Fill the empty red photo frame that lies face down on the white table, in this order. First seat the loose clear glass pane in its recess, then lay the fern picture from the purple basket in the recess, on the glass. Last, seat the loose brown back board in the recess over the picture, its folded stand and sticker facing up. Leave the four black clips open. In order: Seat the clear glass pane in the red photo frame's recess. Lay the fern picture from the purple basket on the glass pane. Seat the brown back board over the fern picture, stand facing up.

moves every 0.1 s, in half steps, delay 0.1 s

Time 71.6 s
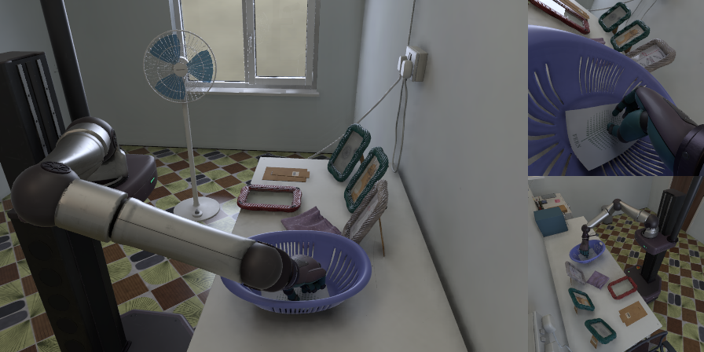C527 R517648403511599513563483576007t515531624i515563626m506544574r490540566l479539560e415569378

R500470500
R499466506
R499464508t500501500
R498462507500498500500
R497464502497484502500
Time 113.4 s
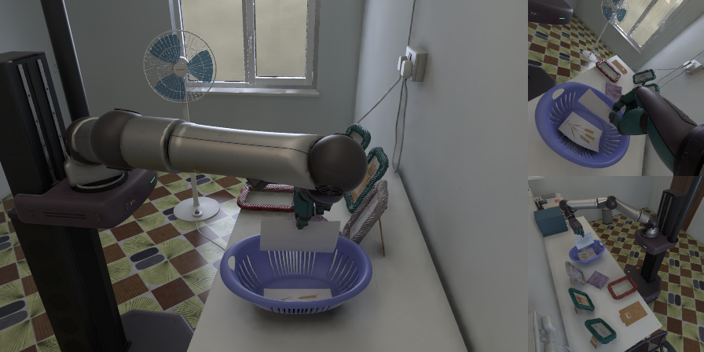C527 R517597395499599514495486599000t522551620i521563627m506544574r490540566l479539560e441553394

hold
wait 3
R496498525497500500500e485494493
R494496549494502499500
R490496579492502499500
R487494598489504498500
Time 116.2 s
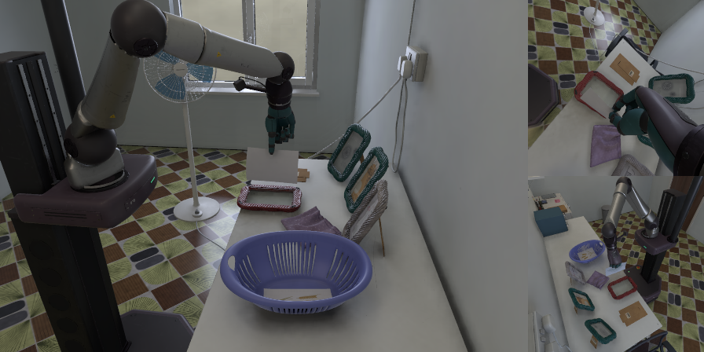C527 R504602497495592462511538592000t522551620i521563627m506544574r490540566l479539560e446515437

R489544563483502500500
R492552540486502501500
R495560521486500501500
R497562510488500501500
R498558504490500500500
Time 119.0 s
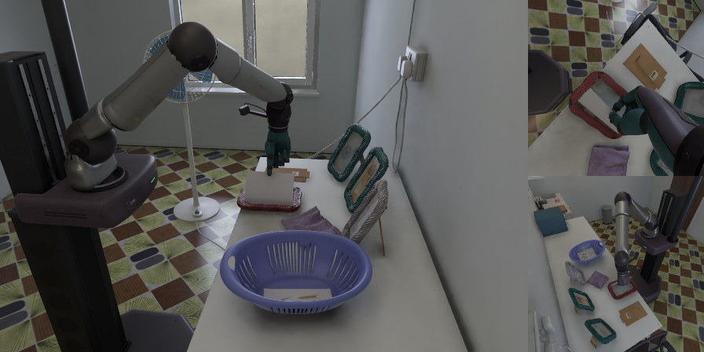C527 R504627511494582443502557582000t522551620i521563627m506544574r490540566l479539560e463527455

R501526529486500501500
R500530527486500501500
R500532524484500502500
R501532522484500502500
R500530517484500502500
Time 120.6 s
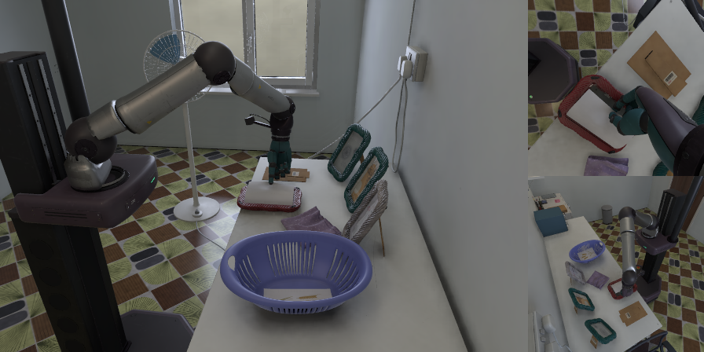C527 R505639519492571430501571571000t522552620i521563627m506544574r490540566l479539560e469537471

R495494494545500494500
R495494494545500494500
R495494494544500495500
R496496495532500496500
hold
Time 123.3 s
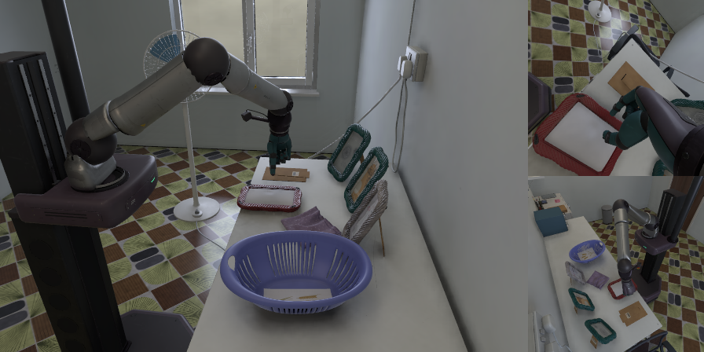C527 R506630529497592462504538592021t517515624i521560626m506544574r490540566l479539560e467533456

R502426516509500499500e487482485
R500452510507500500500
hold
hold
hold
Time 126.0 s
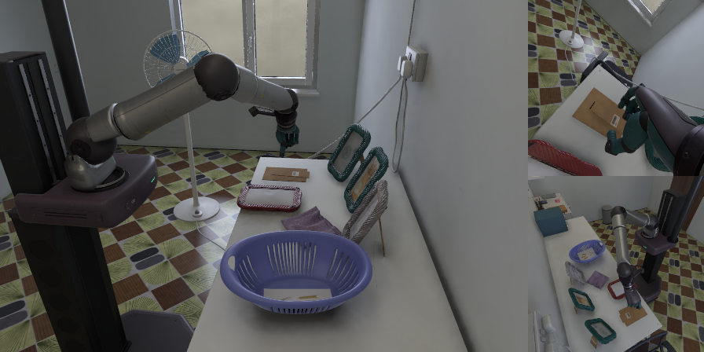C527 R514631553499600493512507599024t515519609i516574608m506544573r490540565l478539559e473544458

R513526538515504497500t501497498i500504500m500500502r500500501
R506518525
R503508510506502498500
R500500503
R499498498t500499499
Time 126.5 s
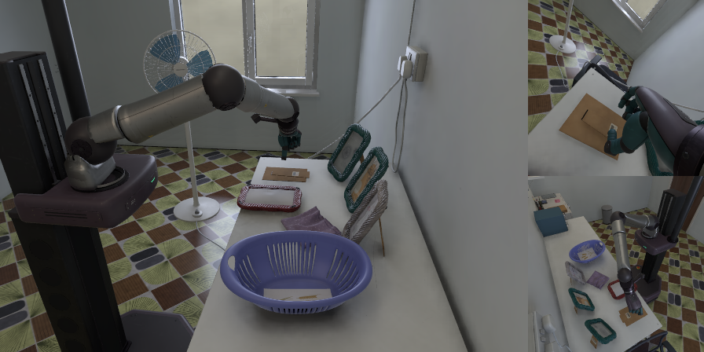C527 R516635558500600500514500599029t516516608i516578608m506544575r490540566l478539559e475548460

R499498498500500500500
hold
hold
hold
R497520500
R498542497
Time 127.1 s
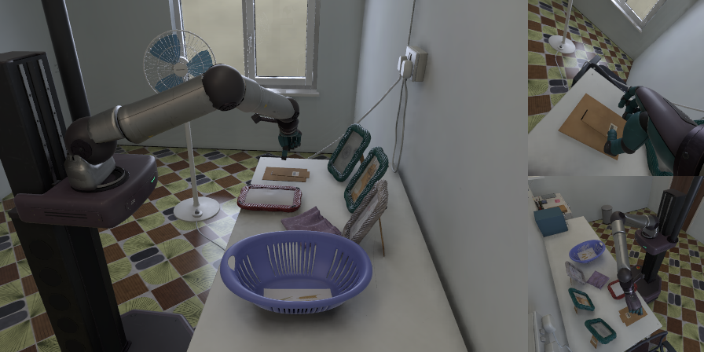C527 R516635558500600500514500599030t516516607i516578608m506544575r490540566l478539559e475549460

R498564497
R499568498
R499558498
R499546498
R498528497
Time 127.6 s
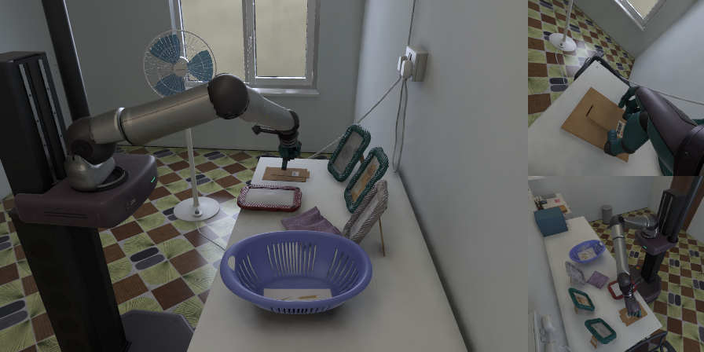C527 R516646558500600500514500599030t516516607i516578608m506544575r490540566l478539559e478556461

hold
hold
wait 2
R499500498
R499504498
R499508498
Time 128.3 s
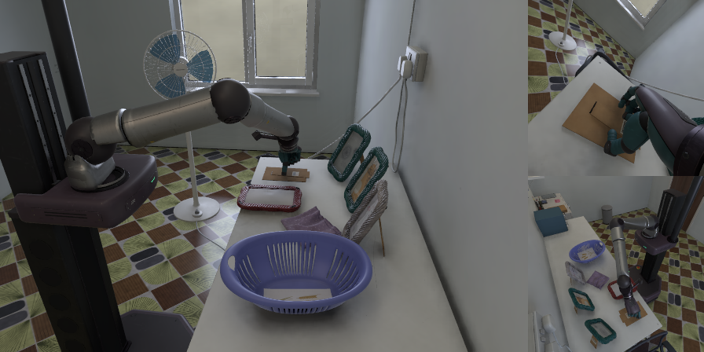C527 R516649558500600500514500599030t516516607i516578608m506544575r490540566l478539559e478557461

R497510500
R497510500
R499508498
R499508498
R499508498
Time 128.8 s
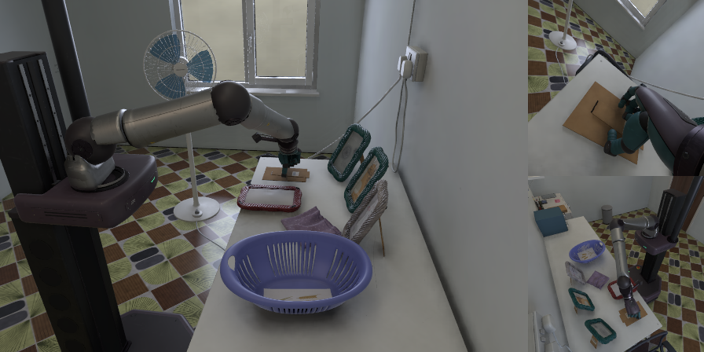C527 R516652558500600500514500599030t516516607i516578608m506544575r490540566l478539559e478558462

R499510498
R499510498
R499508498
R499498498
Ri499501500
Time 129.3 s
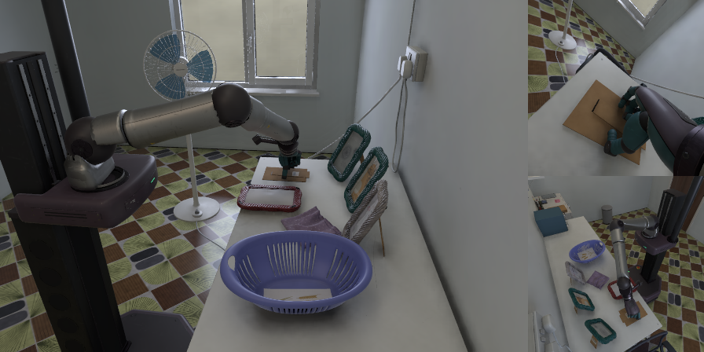C527 R517653558500600500514500599030t516516607i516578608m506544575r490540566l478539559e479559462

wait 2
Rt499500500
hold
R496498498t500502500i500498500
Rt501505499i501495500
hold
R499500498t501505500i501495500
R499500498i500495500
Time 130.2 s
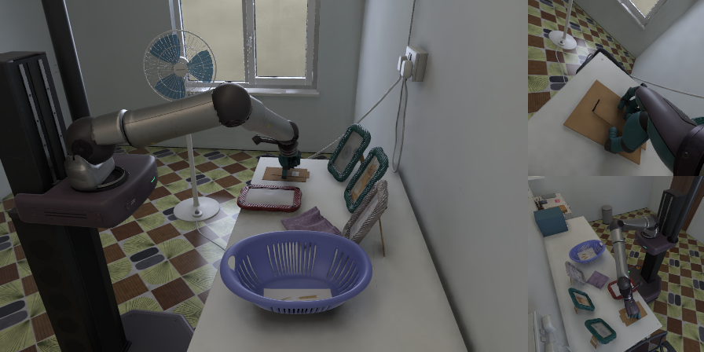C527 R516653558500600500514500599023t516521606i517573608m506544575r490540566l478539559e479559462

Ri500495500
Rt500501500i500495500
Rt499498500i500499500
Rt500501499i501497499m500500498r500500499l501501499
Rt500504498i501496498m500500497r500500497l501500497
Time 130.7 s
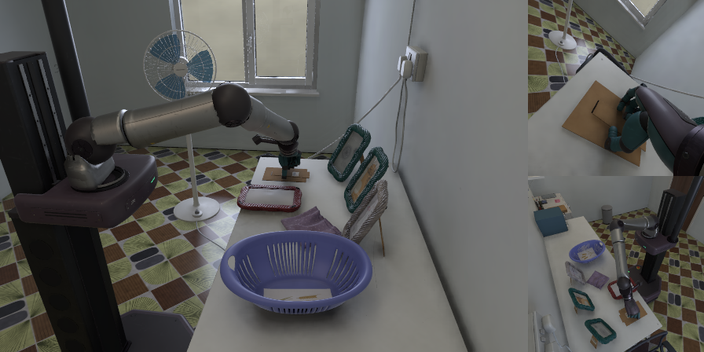C527 R516653558500600500514500599021t516521607i517570607m506544574r490540566l479539559e479559462

Ri501495498m500500497
R497500500t500506498i501493498m500500497r500500497l501500497
R497502500i501492498m500500497r500500497l501501497
R497500500m500500497
Ri501493498m500500497r500500497l500500498
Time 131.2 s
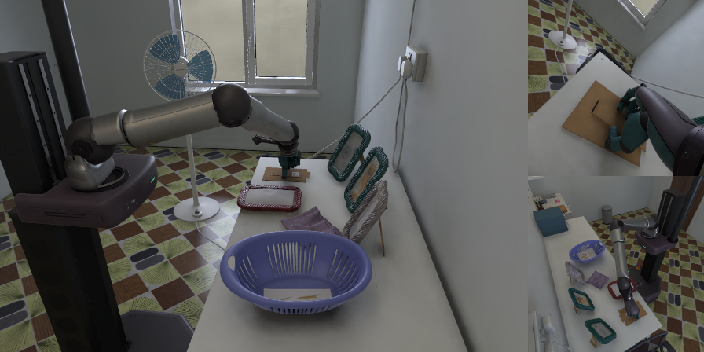C527 R516653558500600500514500599020t517522606i517570607m506544569r490540561l480540555e479559462

Rt500503499i500495499m500500497l500500498
hold
Rr499502500l500501500
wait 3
R499500498
hold
hold
R499492498
R499486498
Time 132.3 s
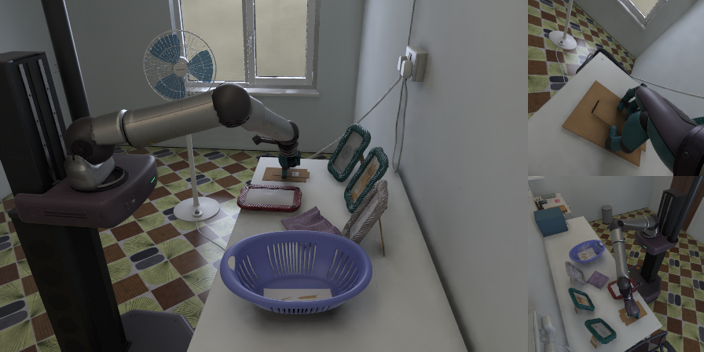C527 R516653558500600500514500599019t517522607i517570608m506544566r490541559l479541554e479559462

R499478498
R497474500
R497472500
R497470500
R499462498
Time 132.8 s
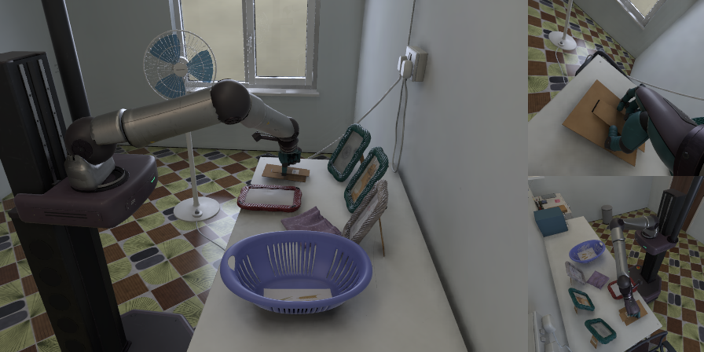C527 R516649558500600500514500599019t517522607i517570608m506544566r490541559l479541554e478556462

R499450498
R499438498
R496432498
R497428500
R497426500
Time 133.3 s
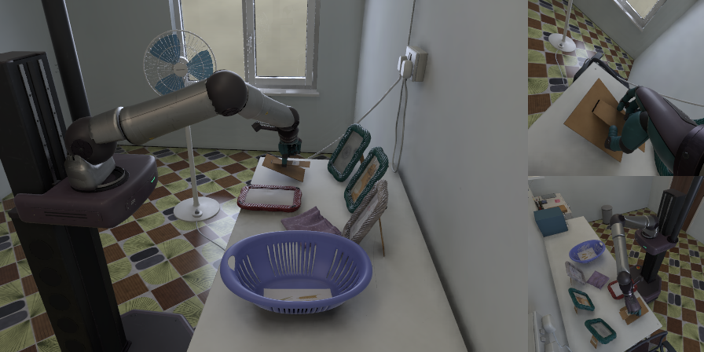C527 R516639558500600500514500599019t517522607i517570608m506544566r490541559l479541554e476549460

R499424498
R499426498
R498430497
R499438498
R499458498
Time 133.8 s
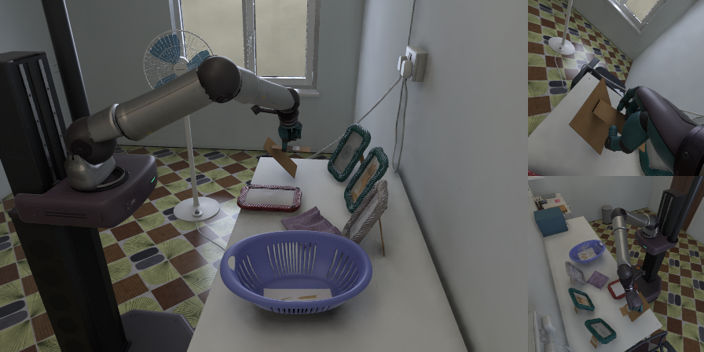C527 R516625558500600500514500599019t517522607i517570608m506544566r490541559l479541554e472542459

R499476498
hold
hold
hold
R493496473t499502499i501494497m500500501
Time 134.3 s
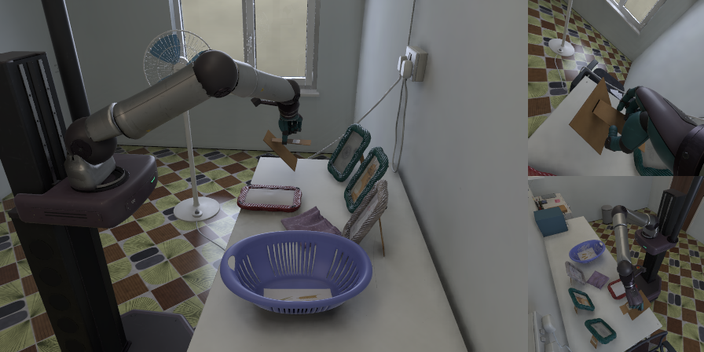C527 R517621558500600500514500599019t517522607i517570608m506544566r490541559l479541554e472541459

R490496445503498500500
R486494419e488494422
R485492405504498499500
R484492400
R483492399503498500500
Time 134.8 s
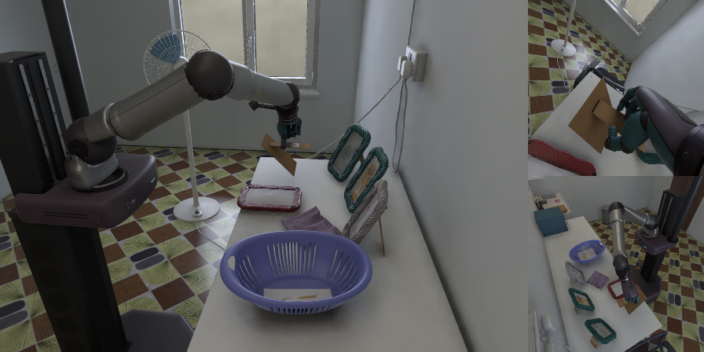C527 R515620544501600502513498599019t517522607i517570608m506544567r490541559l479541554e469539445

R483494399503498500500
R483494399503498500500
R485494397503498500500
R483492399503498500500
R485494405503498500500
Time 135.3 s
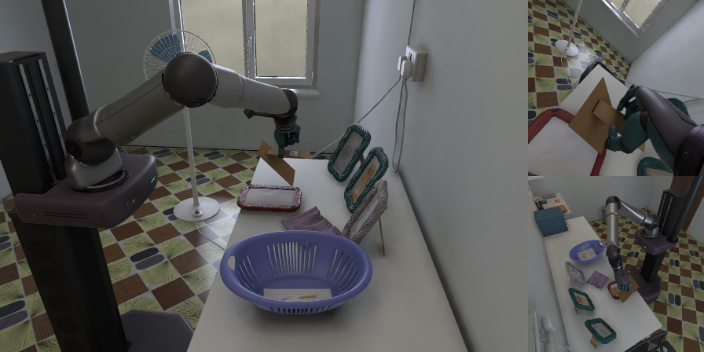C527 R512619524501600504512496599019t517522607i517569608m506544567r490541559l479541554e462538427

R486496413503498500500
R489504434
R490514453
R494524475
R496528488
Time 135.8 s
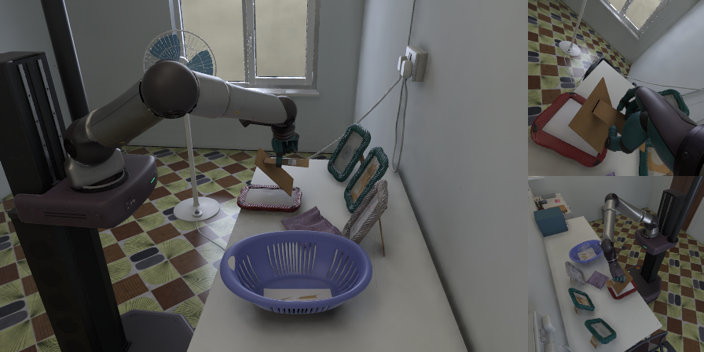C527 R510620511501600505511495599019t517522607i517569608m506544567r490541559l479541554e457539417

R496522495
hold
hold
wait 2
R500502500
R497506500
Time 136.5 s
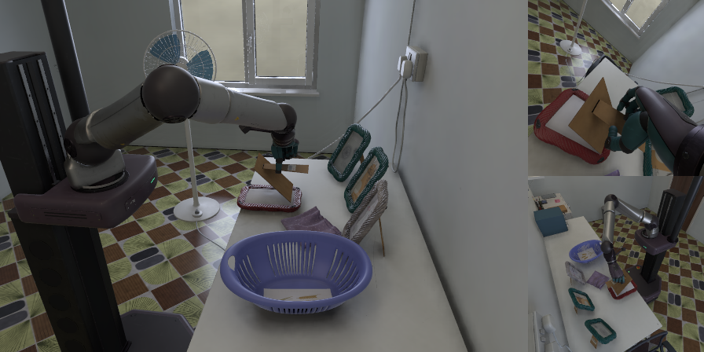C527 R509623510500600505511495599019t517522607i517569608m506544567r490541559l479541554e457541417

R497512500
R496514501
R497514500
R496512498
R495510496
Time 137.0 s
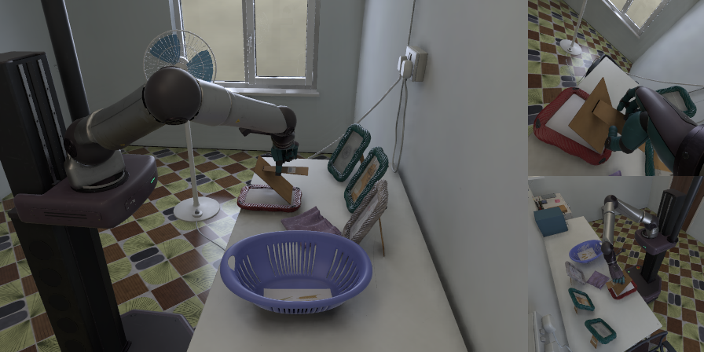C527 R509626511500600505511495599019t517522607i517569608m506544567r490541559l479541554e458542417

R492506496
R493504500497500500500e502502503
R494504505493500500500
R493506507491500501500
R490512507491500501500
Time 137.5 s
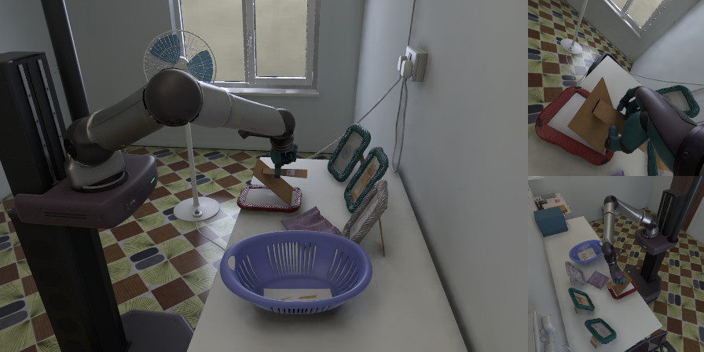C527 R508628511500600503511497599019t517522607i517569608m506544567r490541559l479541554e459541418

R484518505
R478526504
R477532502
R478534501
R481536501
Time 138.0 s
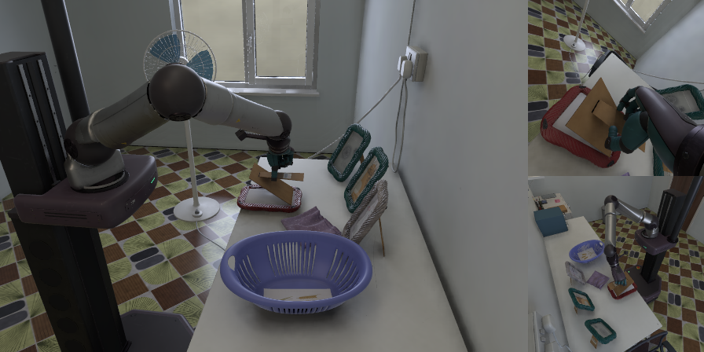C527 R505632512500600500511500599019t517522607i517569608m506544567r490541559l479541554e460541420

R483538500
R486538501
R488534501
R491528501
R493520500
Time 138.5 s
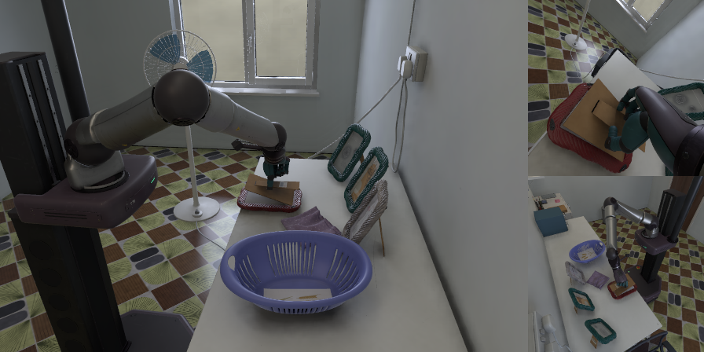C527 R503640512500600500511500599019t517522607i517569608m506544567r490541559l479541554e461544421

R494514499
R496512498
R497510500
R497510500
R497510500
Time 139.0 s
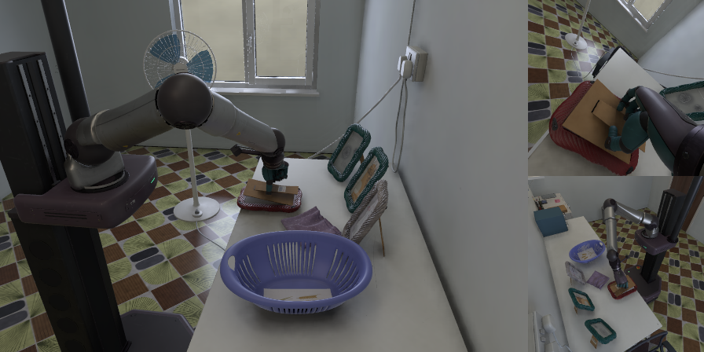C527 R502643512499600500511500599019t517522607i517569608m506544567r490541559l479541554e462545421

R497510500
R497510500
R497510500
R499510498t498503498i501495498
R499510498
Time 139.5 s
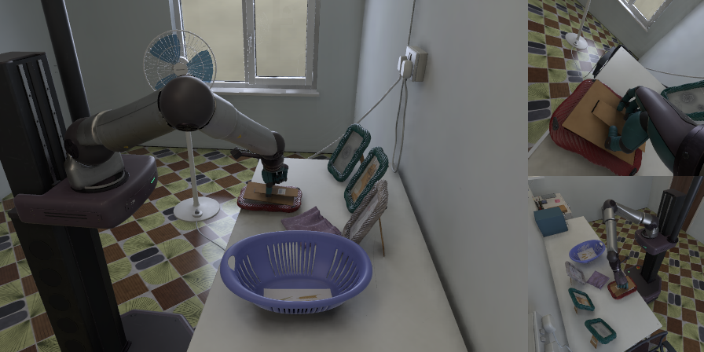C527 R502646512500600500511500599019t517522607i517569608m506544567r490541559l479541554e463547421

R499510498
R497510500
R497510500
R497510500
hold
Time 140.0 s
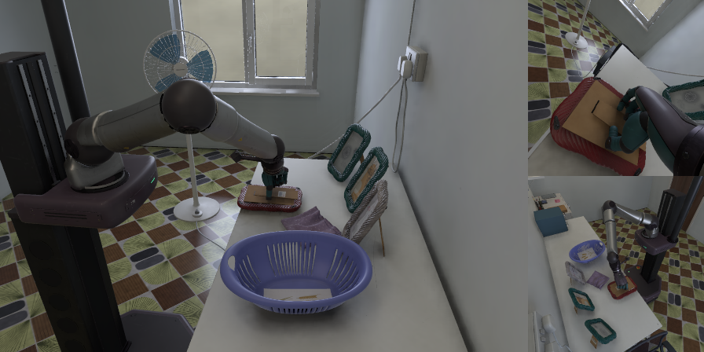C527 R502648512500600500511500599019t516522607i517570608m506544567r490541559l479541554e464548421

hold
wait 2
R500500500
R502500499
hold
hold
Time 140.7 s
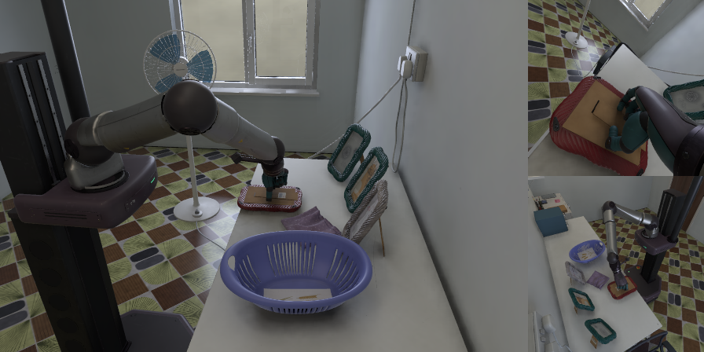C527 R502649512500600500511500599019t516522607i517570608m506544567r490541559l479541554e464549421

R500500500500502500500
R498498501
hold
hold
R497500500
R497502500
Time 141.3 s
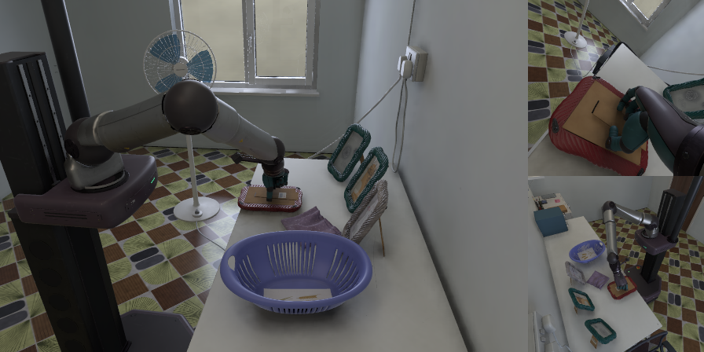C527 R502649512500600500512500599019t516522607i517570608m506544567r490541559l479541554e464548422

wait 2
Rt500502499i501496498
Rt500501500i500498500
Rt500499500i500501500
Rt499496500i499503500
Rt498494501i499506500
Rt499494500i499508500m500500503r500500502l500500502
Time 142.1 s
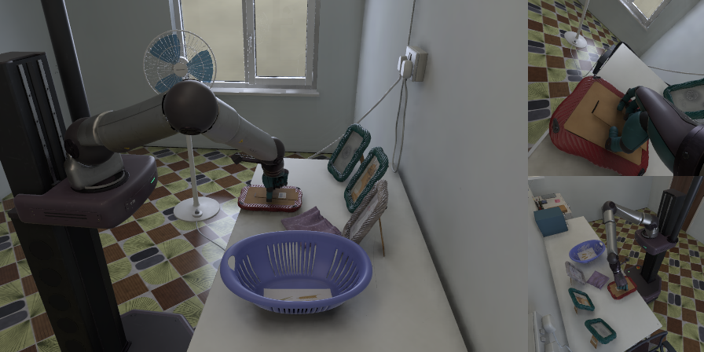C527 R502649512499600500512500599024t515519607i517572607m506544567r490541559l479541554e464548422

Rt499497500i499508500m500500505r500498503
Rt500498500i499506500m500500505r500498504
Rt502499500m500500504l500500502
Rr500500502
Ri500500501r500500502l500500502
Rt502499500
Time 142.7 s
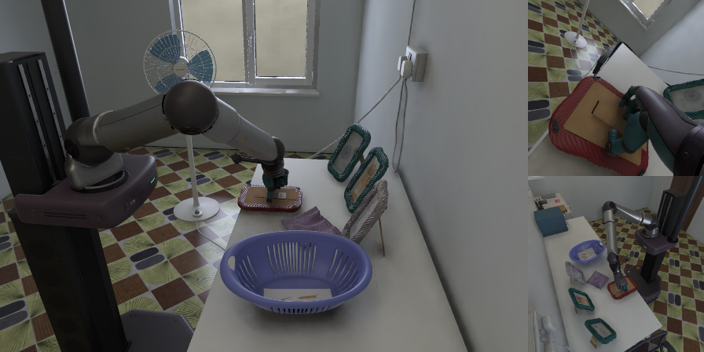C527 R502649512500600500512500599030t516516607i516580607m506544574r490539565l478540558e464548422

Ri500499501r500501502
Ri500498501l500500501
Ri500498500
Ri500498500
Rt499501500i500498500l501499501
hold
Ri500498500
R497496500
R497488500
R499478498
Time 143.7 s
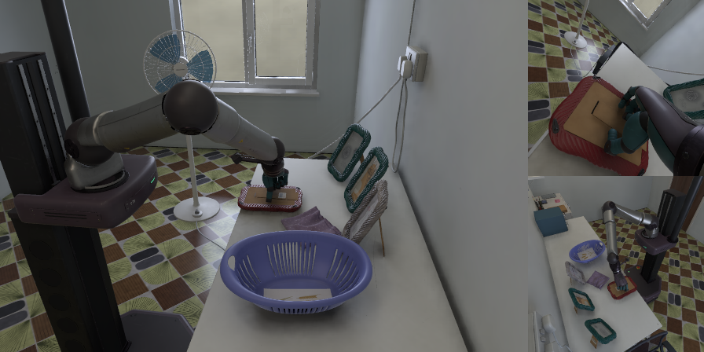C527 R502649512499600500512500599028t516517607i516577607m506544574r490540566l479540559e464548422

R499470498i500501500
R499462498
R497452500
R497436500
R497418500
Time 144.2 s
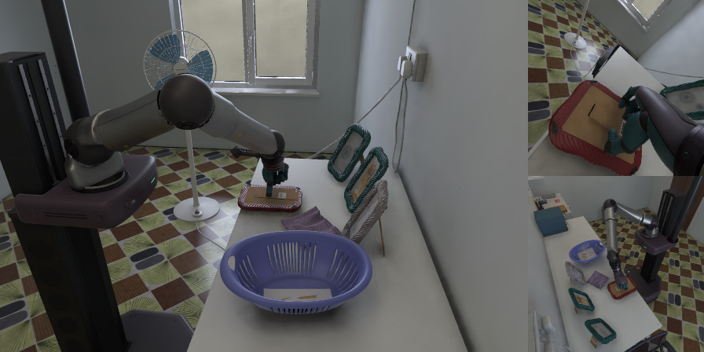C527 R502642512500600500512500599028t516517607i516577607m506544574r490540566l479540559e461543421

R497406500
R499402498
R499410498e470464490
R499424498
R497446500
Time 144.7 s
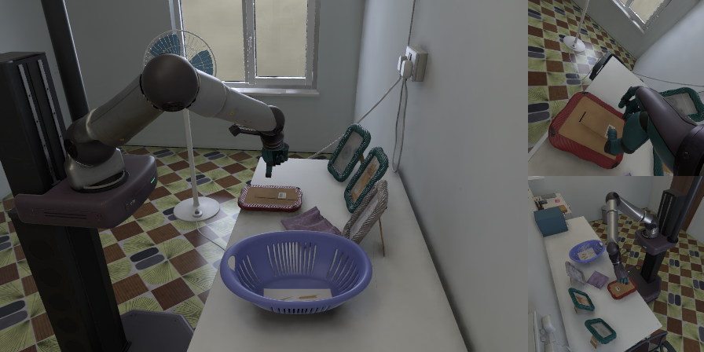C527 R502624512500600500512500599028t516517607i516577607m506544574r490540566l479540559e455535420

R499468498
hold
hold
hold
hold
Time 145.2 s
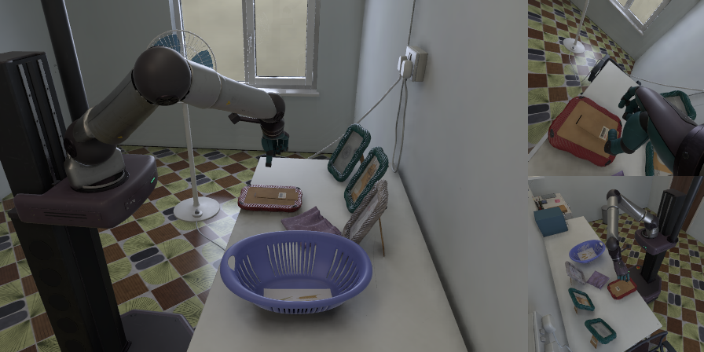C527 R502619512499600500512500599028t516517607i516577607m506544574r490540566l479540559e454533419

R501494474497500500500t499494507i499509512
R504488448493498500500t500488515i499516518
R508482413487498499500t497483516
R510478391486496501500t499488510
R512476377483494500500t502494503i500503501
R515474371481494501500t502498500
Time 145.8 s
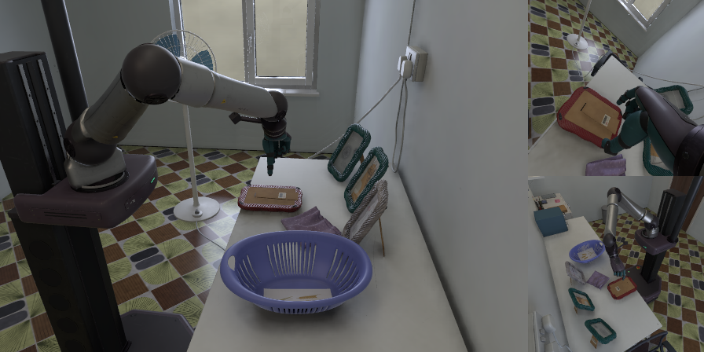C527 R504617499500600493511507599054t514500624i515594625m506544574r490540566l479540559e447531413

R514474366481494501500t501498500
R514476366480494503500t499498500e459492468
R512482367481494501500
R513488372481494501500
R512494377483494500500
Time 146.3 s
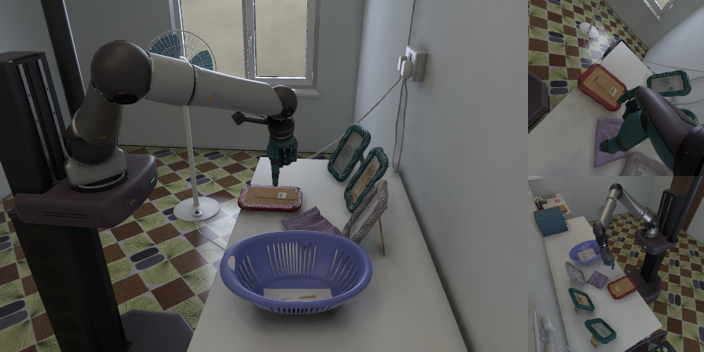C527 R507612472500598481506519598057t515498624i515596625m506544574r490540566l479539559e439529407

R512498380483494500500
R512502380483494500500
R511504379483496500500
R512506380483496500500e487512482
R512506380483496500500
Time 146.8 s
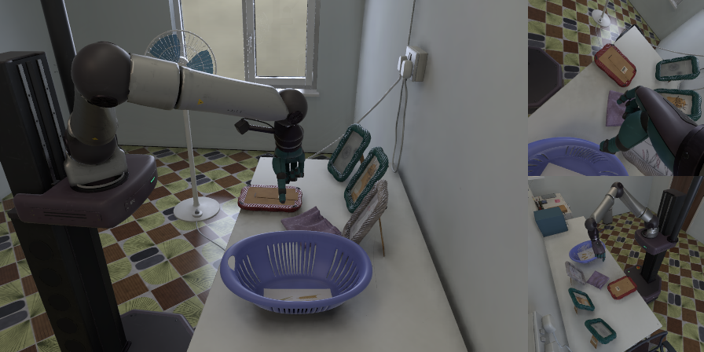C527 R510612447500595470503530595057t515498624i515596625m506544574r490540566l479539559e434529403

R512506380483494500500
R512506380483494500500
R510506381483494500500
R510506381483494500500
R510512384483494500500e502520486
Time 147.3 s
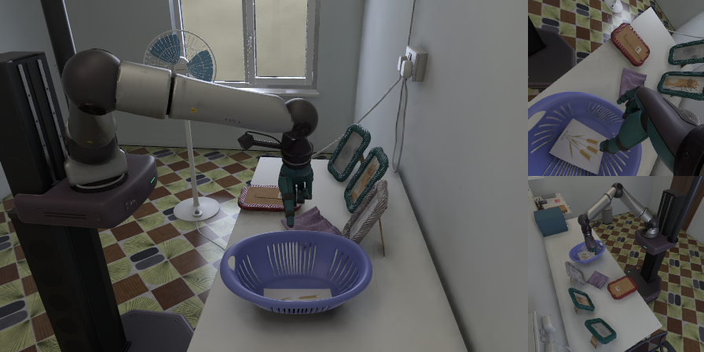C527 R512613422502591459499541591057t515498624i515596625m506544574r490540566l479539559e432532400

R510520391483496500500
R509536410483496500500
R505550432484498499500
R503564460487498499500
R501574477489498498500
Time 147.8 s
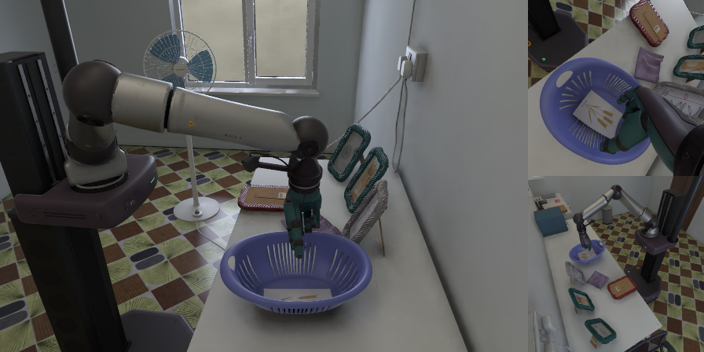C527 R514620402502586450497551586057t515498624i515596625m506544574r490540566l479539559e434536398

R500578490490500500500
R499578496492500499500e521530495
R499566498492500499500e518530494
R498554501
R498534501
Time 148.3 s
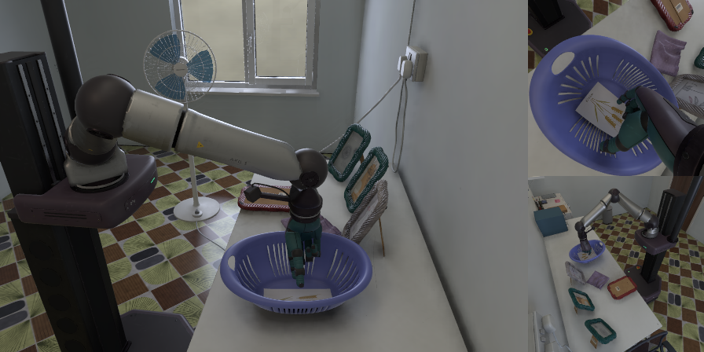C527 R515635400503583444497556583057t515498624i515596625m506544574r490540566l479539559e438542397

R497516502497500500500
R498504501
hold
hold
hold
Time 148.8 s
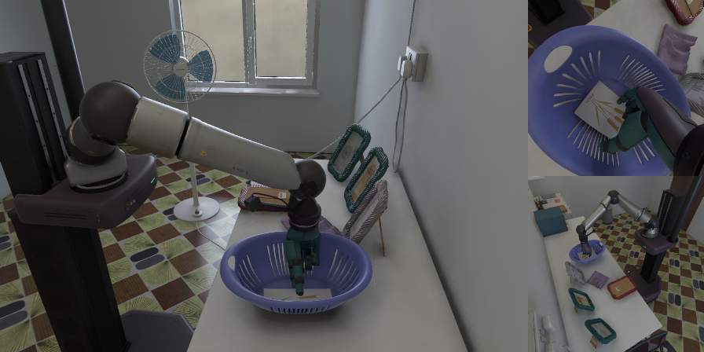C527 R515638400503582443497557582057t515498624i515596625m506544574r490540566l479539559e438543397

hold
R500498503
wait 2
R500506500
R500512500
R499516498
R500516500501498502500
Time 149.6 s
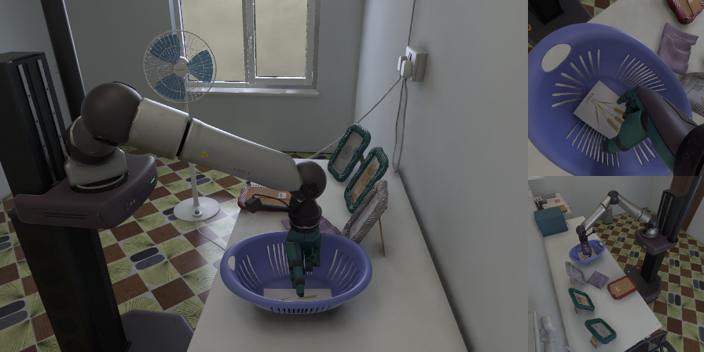C527 R515639400503582443497557582057t515498624i515596625m506544574r490540566l479539559e439544397

R500512500
R498510501
R499506506
R497504510
R499500516
